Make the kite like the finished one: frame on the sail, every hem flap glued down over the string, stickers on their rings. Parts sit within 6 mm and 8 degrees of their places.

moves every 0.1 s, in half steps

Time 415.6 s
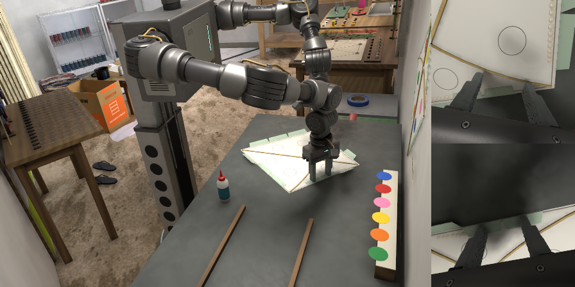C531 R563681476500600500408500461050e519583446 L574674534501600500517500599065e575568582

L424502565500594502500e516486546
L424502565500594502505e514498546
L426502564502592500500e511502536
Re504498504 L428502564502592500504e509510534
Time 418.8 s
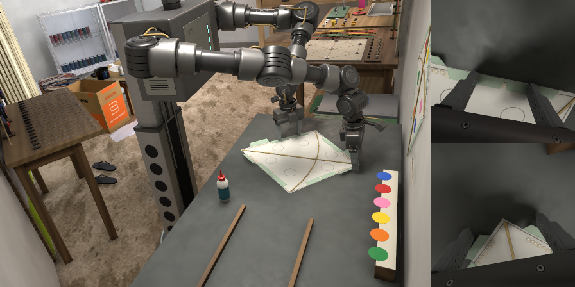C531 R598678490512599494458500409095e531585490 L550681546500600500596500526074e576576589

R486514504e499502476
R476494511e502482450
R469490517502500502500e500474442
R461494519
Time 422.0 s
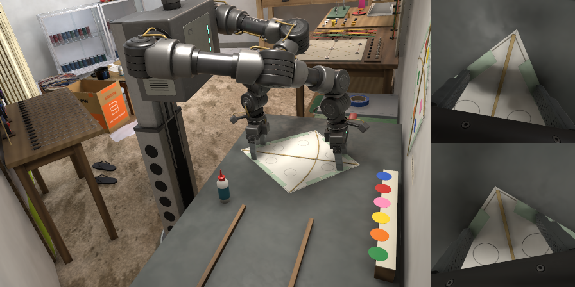C531 R587680495513599494458500409094e530582475 L517681527500600500542500591095e561584559

L502512500500500500500
hold
hold
R500486498502504500500 L504484500500498500500
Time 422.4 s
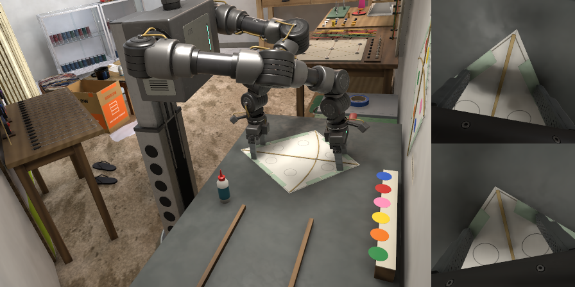C531 R587680495513599494458500409095e530582475 L517680527500600500542500591095e561584559

R502462496502512498488 L508458502498494502486
R508446486506534492500 L530454511494474510500
R507448480512556488473 L555468524493450520466
R513460472515574483500 L581488537489430530500
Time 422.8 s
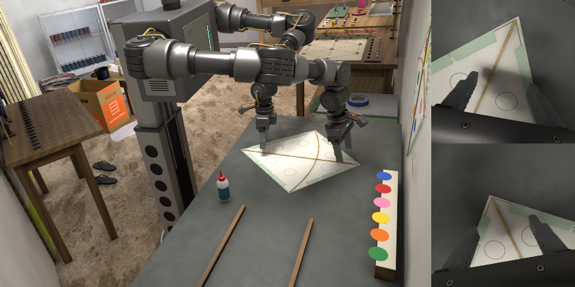C531 R587672492517598495439507421075e529578467 L523673529493600497524505597073e568580570

R517472471515582481477 L597498541487420534468
R515480467515586481500 L607502540485412537500
R515478465517588479484 L607500540485410537474e522524681
R515476459517586473500 L607500540485412537500
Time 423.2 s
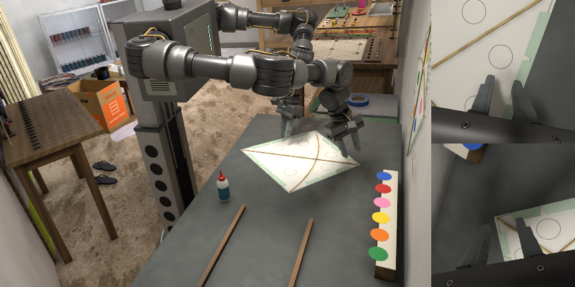C531 R591666485529596493406526478038e526579457 L547673538475593474455512589022e578585607

R516476453515584465487 L609500538485412537481
R520478445511576456500e472516447 L601500535487418534500
R524476437506566444497e468518445 L593504533489426530492
R526476437498546438500 L567520522491448522500
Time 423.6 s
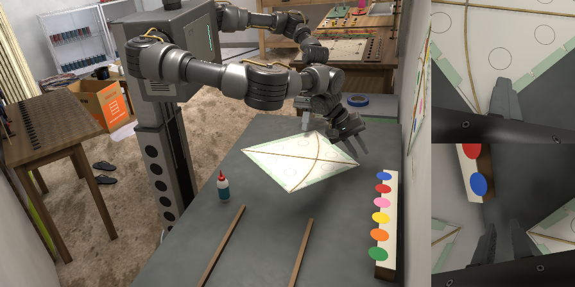C531 R596661473552582478422557525022e520583447 L567673545475584452414503551000e575590633

R522478439488528436500 L540536513494468512500
R516482449484512446500 L518536505498484506500
R509488464485504462500 L506528502
R505492482491500480500
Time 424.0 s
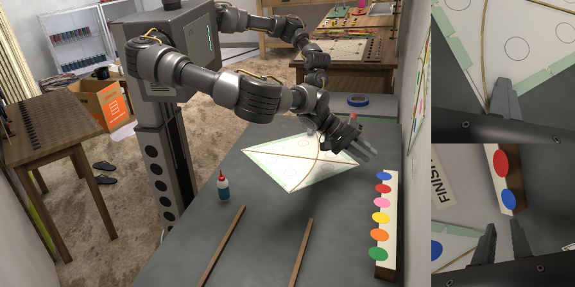C531 R599657464573559466447581525022e514586438 L571679546476582448409500541000e572595637

L498508500
R502500500
hold
hold
hold
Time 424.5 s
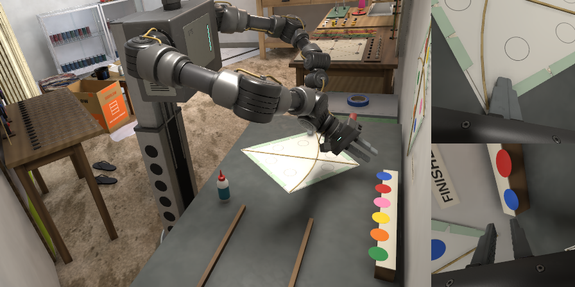C531 R599657464574558466448582524022e514586438 L571679546476582448409500541000e572595637

R500518492496500492500
R499536484491500482500
R497550476489500476500e513502520
R499548474489500474500
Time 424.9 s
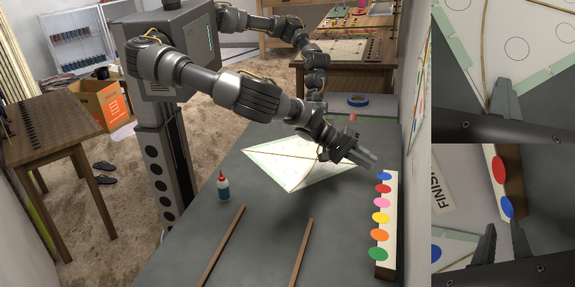C531 R599663461580548463456588520022e514587439 L571679546476582448409500541000e572595637

R507538476489500480500
R515526481494500486500
R524514485
R522510487500500498478e500514508
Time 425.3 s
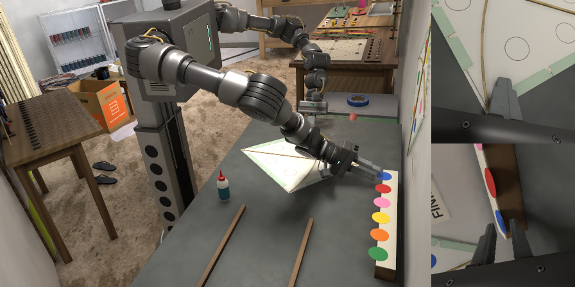C531 R601669457584538461466593516022e517589445 L571679546476582448409500541000e572595637

R516504491e496510500
hold
hold
hold
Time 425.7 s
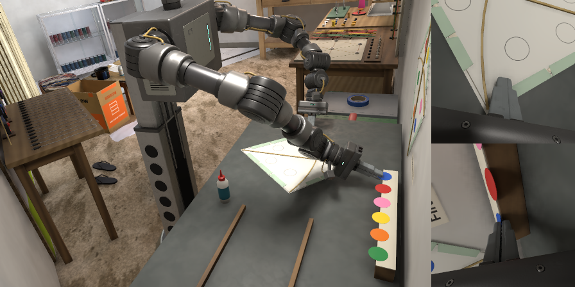C531 R603670456584537461466593516000e517591445 L571679546476582448409500541000e572595637

hold
R502492500
R502482500e496494488
R504474500e491494482
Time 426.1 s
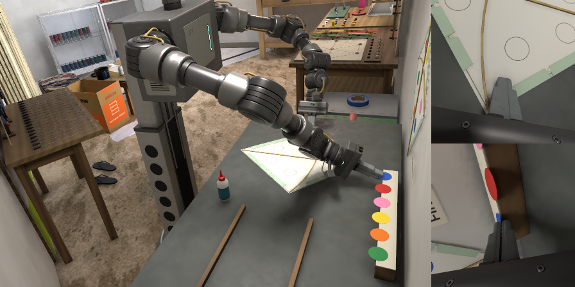C531 R603670456584538461465592516000e517591444 L571679546476582448409499541000e572595637

R506466500e493492484
R506458500e498484488
R506452500 L498506502
R496476504
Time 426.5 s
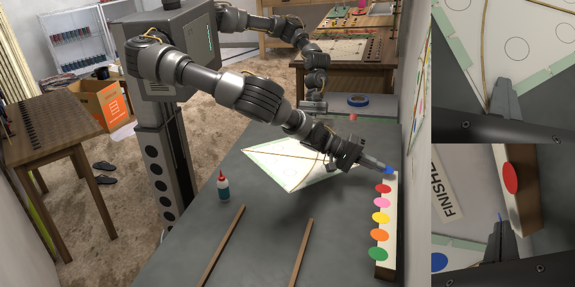C531 R604663456584538461466592516000e515588441 L571679546476582448409500541000e572595637

R498486500498498500500
R482486509506498514500
R459482523513500530500e468496453
R439486538517500541500e467516463
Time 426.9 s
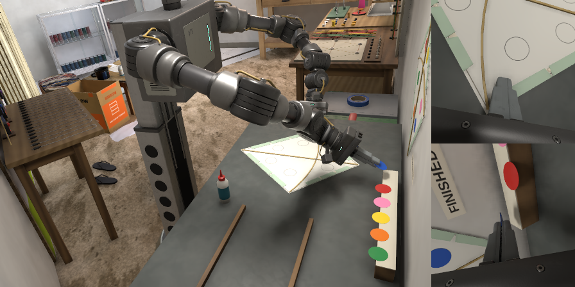C531 R599659459579550464454586521000e512587436 L571679546476582448409500541000e572595637

R428496550520500545500e479530485
R420504559524500549500e502518510
R406506571526500555500e525496529
R393504580526500559500e541458541
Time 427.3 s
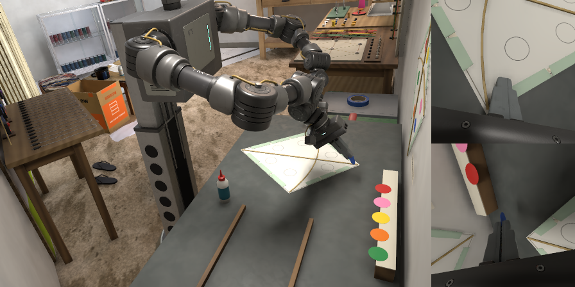C531 R581659472556579476428561533000e511589436 L571679546476582448409500541000e572595637

R389506580520502551500e545432539
R389510580515502540500e545414545
R391516578509502526500e544420553
R392518576505502516500e544428569
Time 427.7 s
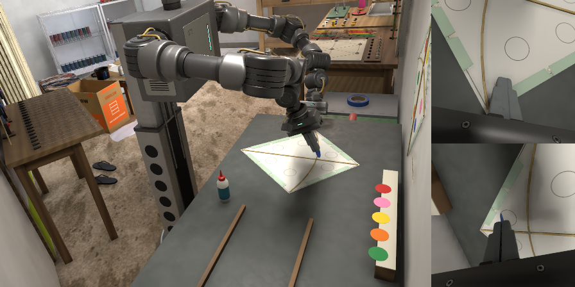C531 R560660488537592484417540538000e520575444 L571679546476582448409500541000e572595637

R394520576e547436590
R396522573e550442612
R400526569e542470619
R416532557e531510599
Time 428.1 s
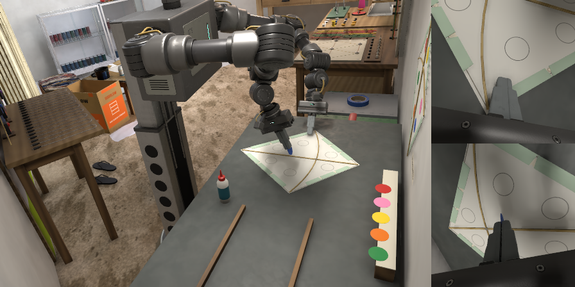C531 R539665503535592484416538538000e529564465 L571679546476582448409500541000e572595637

R447544536e516538562
R476544515
R494526502
hold
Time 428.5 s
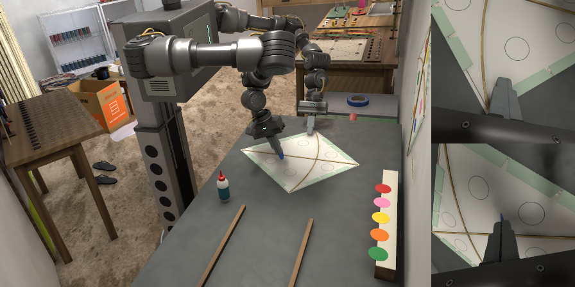C531 R535671506534593484416538539000e531571473 L571679546476582448409500541000e572595637

hold
hold
R498508496
R492514494
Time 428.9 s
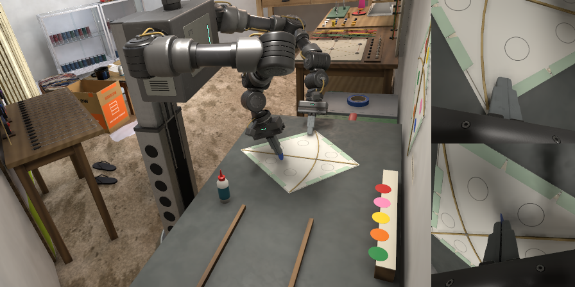C531 R534672506534593484416538539000e531571473 L571679546476582448409500541000e572595637

R484514499
R476510509500500502500
R472510515502502506500
R472512513506502512500
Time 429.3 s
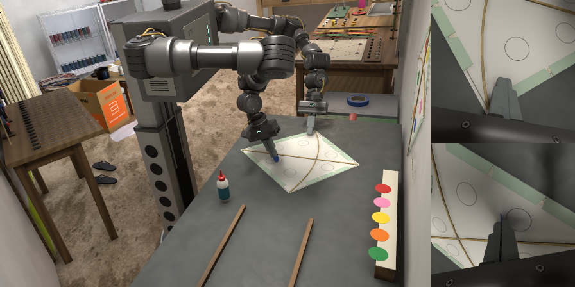C531 R529675508532594485415535540000e531574475 L571679546476582448409500541000e572595637

R476514509511500522500
R480516507513500532500
R486518506515500536500
R490518506517500533500
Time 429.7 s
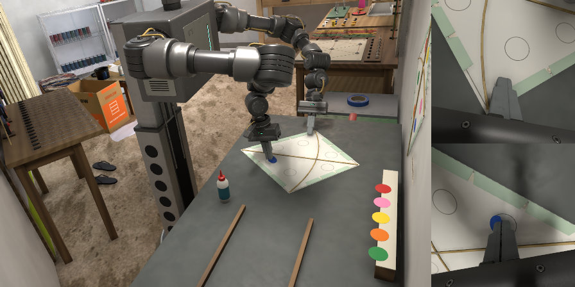C531 R525678509511599494410513542000e528576465 L571679546476582448409500541000e572595637

R494518504515500528500
R498518502511500520500
R500512500504500512500
R500504500502500504500
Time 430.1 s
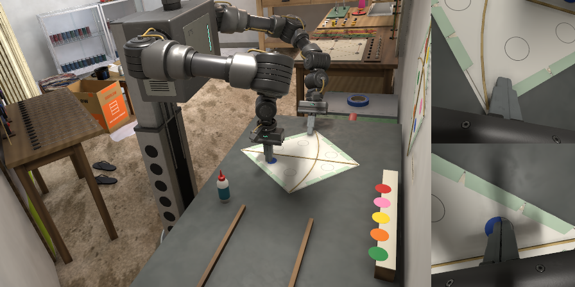C531 R525681510499600500409499542000e526579458 L571679546476582448409500541000e572595637

hold
hold
R500502500
R500504500500500500522
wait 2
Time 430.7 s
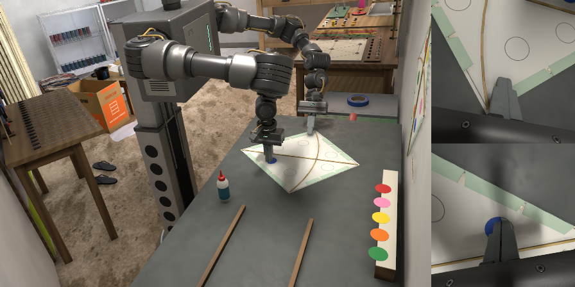C531 R525681510499600500409499542000e526579457 L571679546476582448409500541000e572595637

hold
hold
hold
R502504498
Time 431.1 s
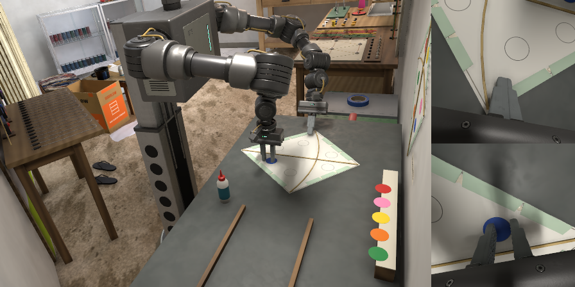C531 R524681510499600500409499542022e526580458 L571679546476582448409500541000e572595637

R496504502e502498506
R488502504
R488494504
R494486502
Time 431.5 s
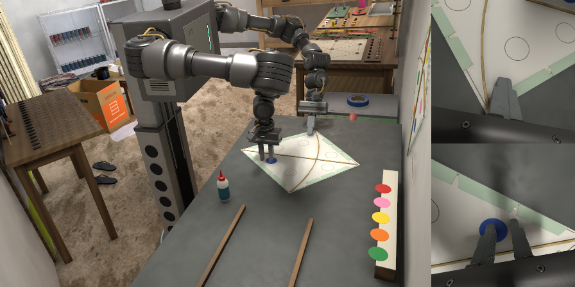C531 R523680510499600500409499542022e526579458 L571679546476582448409500541000e572595637

R508482498
R516488493
R520500491
R516512491
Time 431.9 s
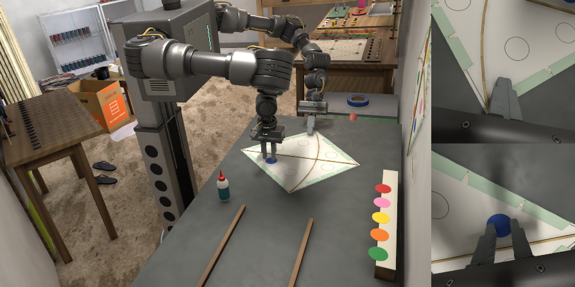C531 R526679509499600500409499542022e526577457 L571679546476582448409500541000e572595637

R510518494
R504518498
R500512500
hold
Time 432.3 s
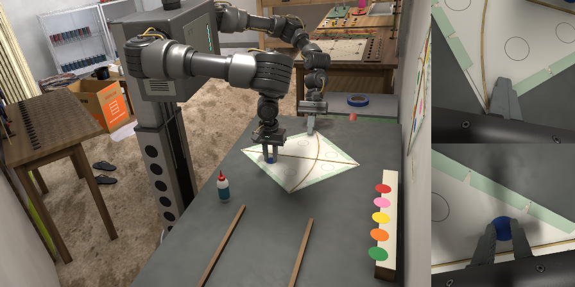C531 R526681509499600500409499542022e526579457 L571679546476582448409500541000e572595637

hold
R502482500
R508456494500500498500
R533444471496500492500e499440484
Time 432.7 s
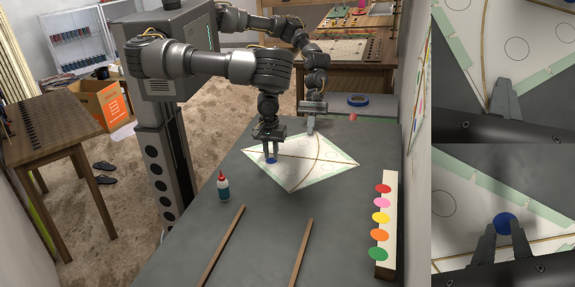C531 R528675508501600500409501542022e526576456 L571679546476582448409500541000e572595637

R560446448491500484500
R584458429489500478500
R597466417489498472500
R603472409487498470500
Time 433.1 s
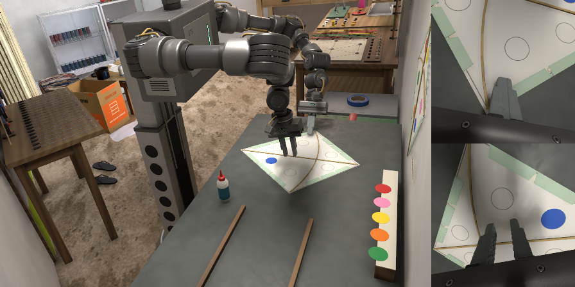C531 R545667493517598492411519541022e523565450 L571679546476582448409500541000e572595637

R603474409485500468500e483472469
R605476408483500465500e485478474
R607476408483500461500
R605480408481500457500
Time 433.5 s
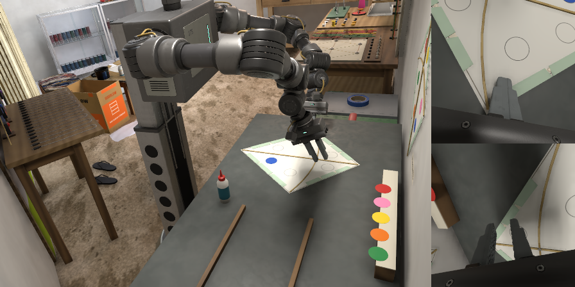C531 R566662474541589481419545537022e519561443 L571679546476582447409500541000e572596637

R607480406478500453500e477532459
R605484408476500451500
R601486411478500449500e469552457
R582488427481500457500e471552461
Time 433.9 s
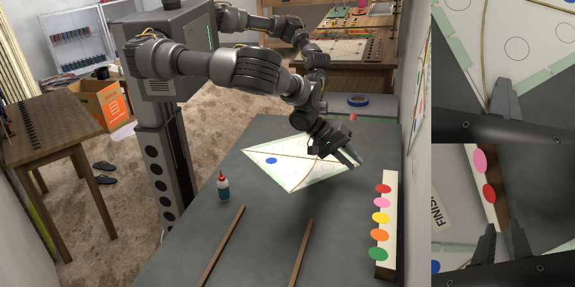C531 R587658456567567469439574528022e514568435 L571679546476582448409500541000e572595637

R560492444485500466500e473548473
R533494471491500480500e485526484
hold
hold
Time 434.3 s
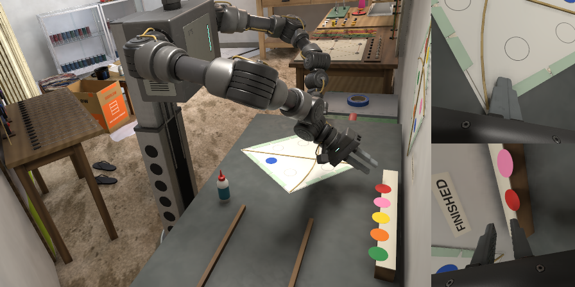C531 R593657450574557466448582524022e511574431 L571679546476582448409500541000e572595637

hold
hold
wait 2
R502504502
hold
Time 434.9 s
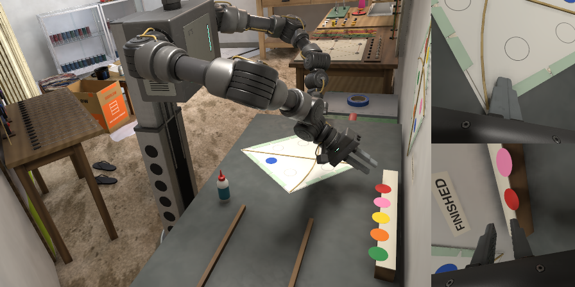C531 R593658450574557466448582524022e511575432 L571679546476582448409500541000e572595637

hold
hold
R500516492496500492500e494520496
R497534484491500482500e488538490
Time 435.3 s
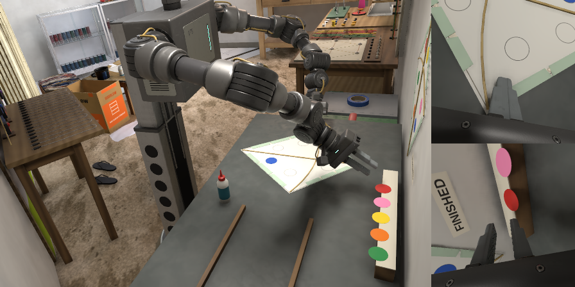C531 R593658450575556465449583523022e511576432 L571679546476582448409500541000e572595637

R493548476489500476500e490550498
R495548472489500474500e498550510
R503540476491498478500e500546514
R513526482494498486500e498540512
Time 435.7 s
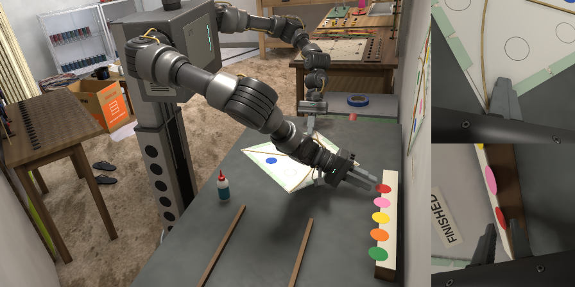C531 R593668445583541462463591517022e510586433 L571679546476582448409500541000e572595637

R520514485e498530508
R522508487500500498478e494522502
R516504493
hold
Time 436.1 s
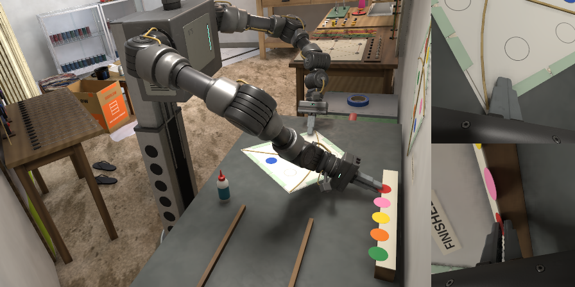C531 R596670442584538462466593516005e509591433 L571679546476582448409500541000e572595637

hold
hold
hold
R500494500
R502484500e496496490
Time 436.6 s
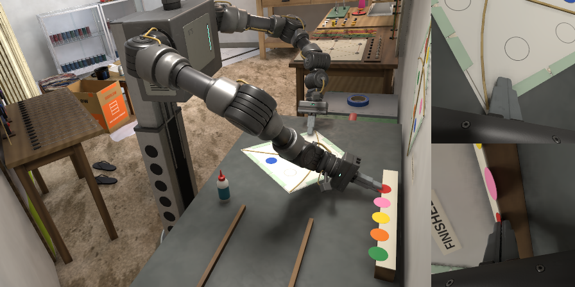C531 R597670442584538462466593516000e509591433 L571679546476582448409500541000e572595637

R504476500e492496486
R504468500e489494484
R506460500e492490486
R508452500e492486486
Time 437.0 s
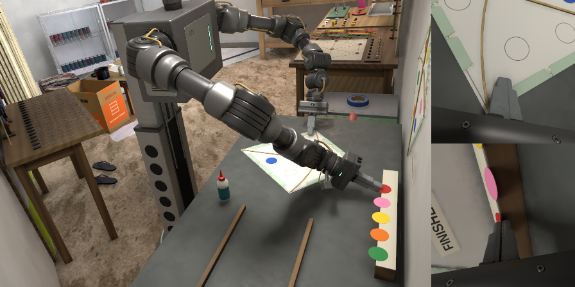C531 R597669442583541462462591517000e506592430 L571679546475582448409499541000e572595637

R508444500e496484488
R492480504498498500500e492496488
R484488511504500512500
R473486523511500528500e471494469
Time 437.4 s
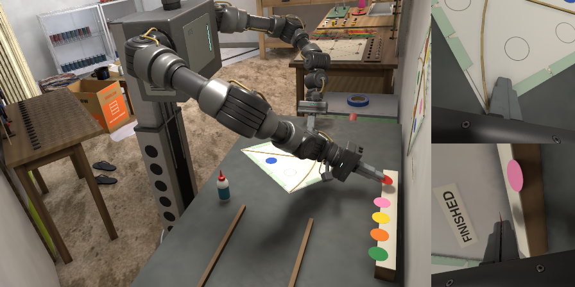C531 R597661443583541462463591517000e503589427 L571679547476582448409500541000e572595637

R473488543517498537500e481502483
R484494557519498541500e506514512
R492502564520500545500e537506539
R493506582522500553500e566492570
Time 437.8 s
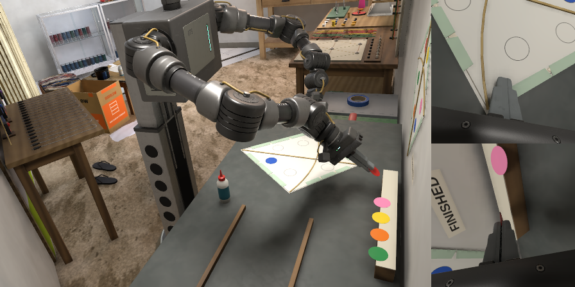C531 R593658451571563468443578526000e504590428 L571679546476582448409500541000e572595637

R491508604526502561500e589470599
R488512622526502557500e588474613
R486514627520502545500e574484614
R486520629511502530500e558490606
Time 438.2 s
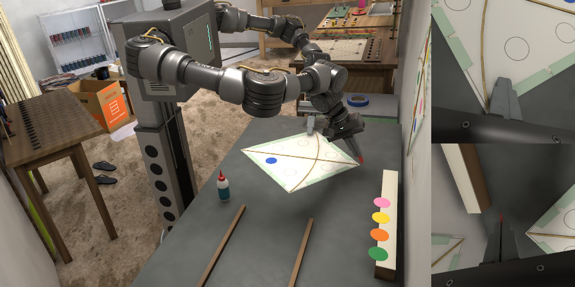C531 R592660472543588481420547537000e520586448 L571679546476582448409500541000e572595637

R490522624504502514500e547488600
R492526616e535496591
R493530602e525510583
R496540568
